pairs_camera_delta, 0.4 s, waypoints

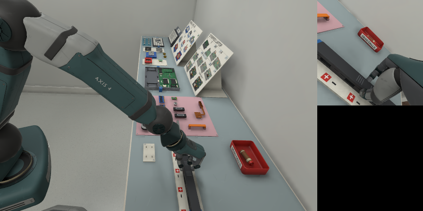R 97 204 633, -7 83 56, 100 4 7, 11, tips 15 28 124, 15 63 126, 7 45 63. Base. Camera 555, 7 -83 -55

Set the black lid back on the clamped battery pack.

position x=-1 y=-6 z=-5 rotation rx=+0.1 ry=-0.1 rz=+0.0 grip=+7 thumb thumb_x=+0 thumb_y=-6 thumb_z=+0 index index_x=+0 index_y=+6 index_z=+0 middle middle_x=+0 middle_y=+0 middle_z=+0
